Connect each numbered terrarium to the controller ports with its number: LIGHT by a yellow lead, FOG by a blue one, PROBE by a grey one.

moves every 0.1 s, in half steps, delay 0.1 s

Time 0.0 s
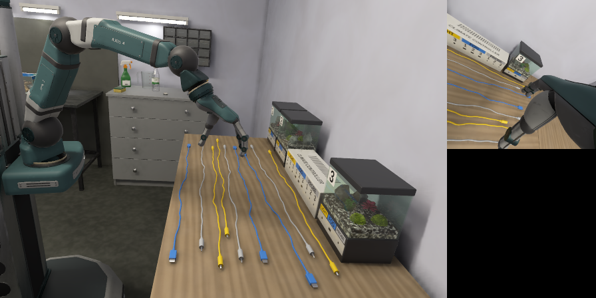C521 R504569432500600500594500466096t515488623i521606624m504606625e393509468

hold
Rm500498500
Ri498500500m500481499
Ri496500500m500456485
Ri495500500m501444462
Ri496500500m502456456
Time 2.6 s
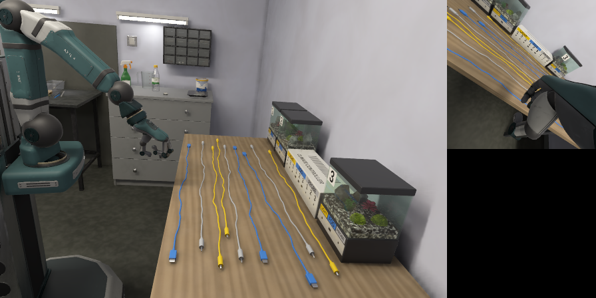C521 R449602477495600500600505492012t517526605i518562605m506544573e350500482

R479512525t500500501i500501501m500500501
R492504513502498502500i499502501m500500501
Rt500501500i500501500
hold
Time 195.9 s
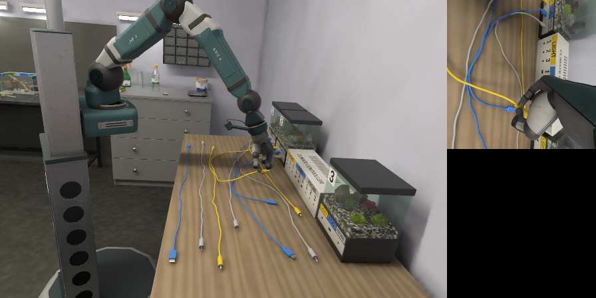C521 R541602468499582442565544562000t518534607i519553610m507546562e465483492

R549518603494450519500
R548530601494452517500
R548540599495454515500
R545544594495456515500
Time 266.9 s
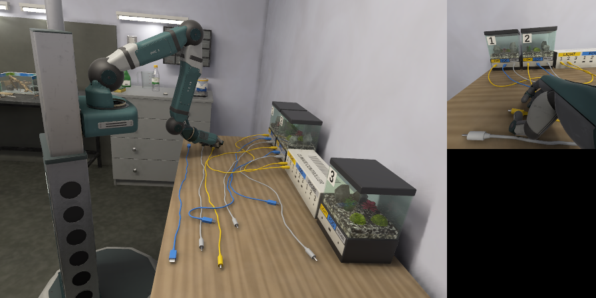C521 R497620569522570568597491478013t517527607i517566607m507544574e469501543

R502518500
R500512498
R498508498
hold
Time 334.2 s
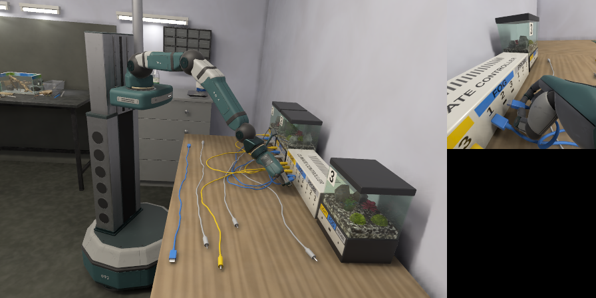C521 R567618483568572513511507401001t514537605i518560608m506545563e471527549

R504510499520514500500
R506506501507504499500
R507502499
R509498498
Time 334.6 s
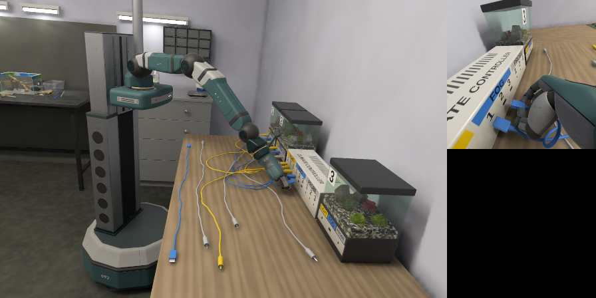C521 R568620483569570516503520402001t514537605i518560608m506545563e472530549

R510500500
R511500501500498500500
R510500503
R508500501
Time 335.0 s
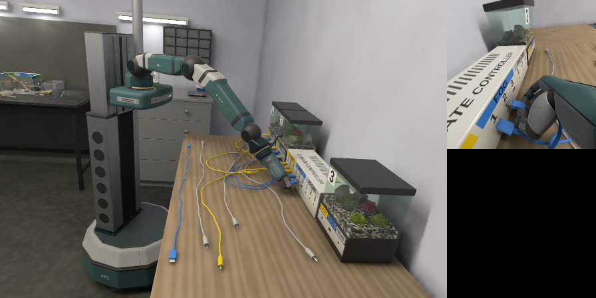C521 R570620482569571517503520402001t514537605i518560608m506545563e472532549

hold
hold
R506498501
hold
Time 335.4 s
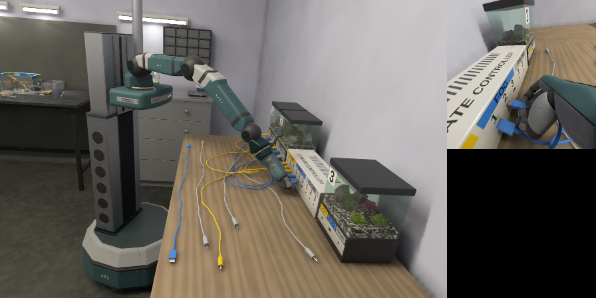C521 R570620482569570517503520402000t513537604i518560608m506545563e472533549

R506498501
R507494502
R508492504
R508492504
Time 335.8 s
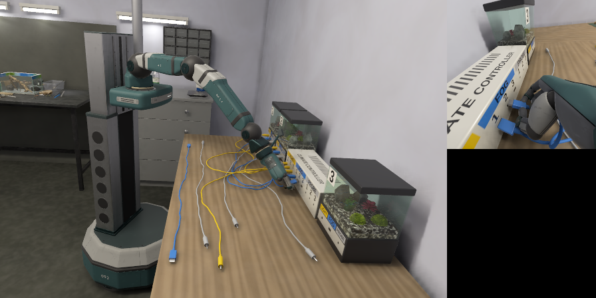C521 R571619483569570517503520402000t513538604i518561608m506545563e473532549

hold
hold
Rt510518491i506475483
R500500497
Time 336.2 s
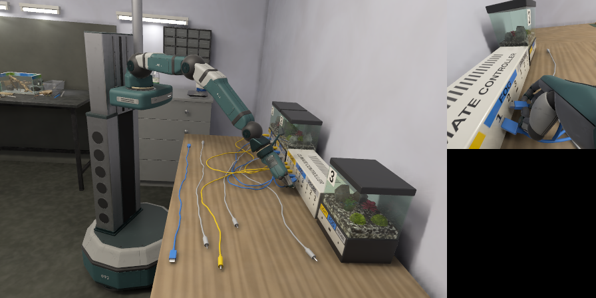C521 R572618484569570517504520402000t510541601i518561609m506545563e473531550

hold
R499502496
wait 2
Rt512516493i506475481
R498502497
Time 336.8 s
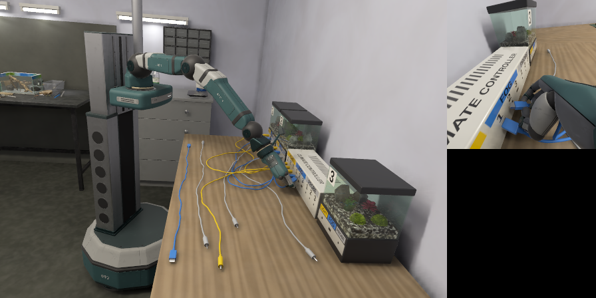C521 R572618484569570517504520402000t509541601i518561609m506545563e473531550

R490502497500502500500
R485502497
R479502496500502500500
R479502496500502500500
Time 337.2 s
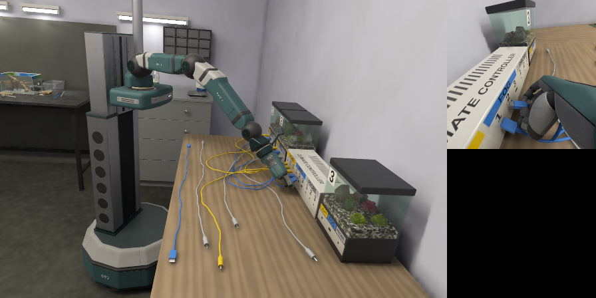C521 R571618484569570517504520402000t512540602i518561609m506545563e473530550

hold
R492502493t507520489
R495502494
R496500495
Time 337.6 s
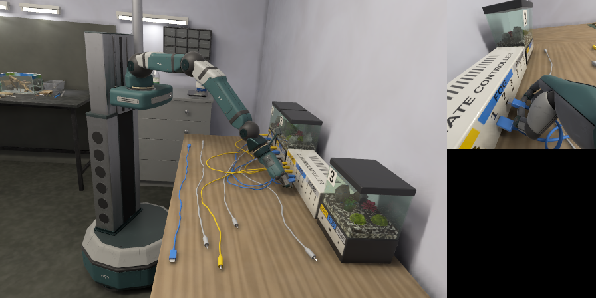C521 R569618483569570516503520402001t516537605i518560609m506545563e472528549

hold
hold
hold
hold
R498500501494496502500t504521487
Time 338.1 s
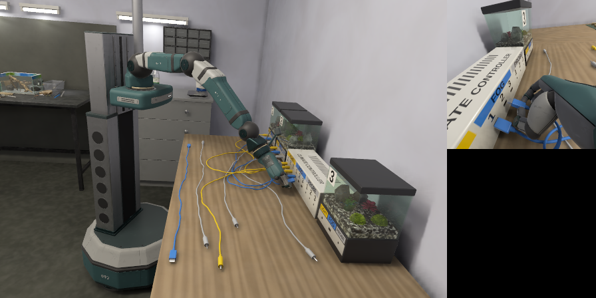C521 R568618483569570516503520402001t516537604i518560609m506545563e472529549

R497502500487490503500
R497504500484488502500
R499504498486490501500
R500502500491494502500
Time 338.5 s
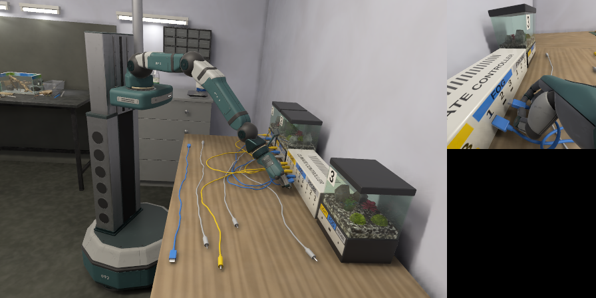C521 R568619483567572515508512401001t515537604i518560608m506545563e472528549

hold
R501500502
hold
hold
hold
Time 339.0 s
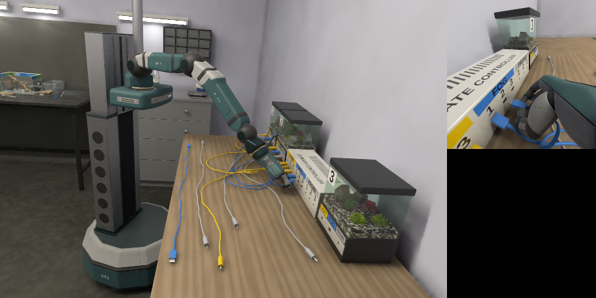C521 R568619483567573514511509401001t514537604i518560608m506545563e472529549

hold
hold
R501500502
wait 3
R501500502506504498500
R502500503512508499500
R505500504510506500500
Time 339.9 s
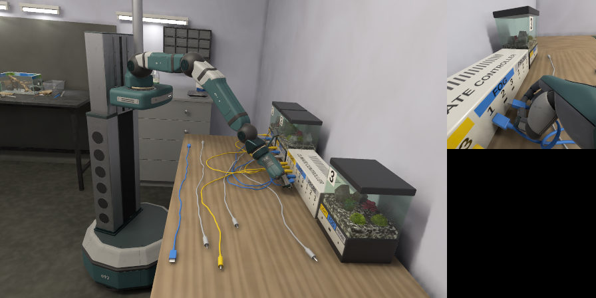C521 R568619483567572515509512401000t514537604i518560608m506545563e472529549

R506498501
R507500499
R510500500
R511500501
